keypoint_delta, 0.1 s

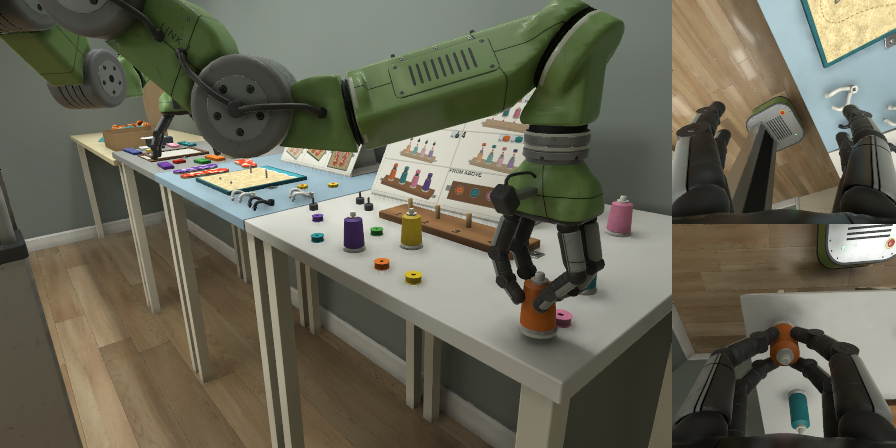R 217 240 446, 0 100 0, -59 0 81, 10, tips 19 -12 146, 18 15 146, -18 11 145, -18 -11 145. L -375 161 1096, 0 100 0, 99 0 13, 126, tips 18 74 147, 18 -74 147, -18 -74 147, -18 74 147. Base. Camera 297, -2 32 95, 100 5 0

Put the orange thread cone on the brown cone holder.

R495479530494500508506499492t499508497i500485494m500489496r500511496 L500500500500500500500500500
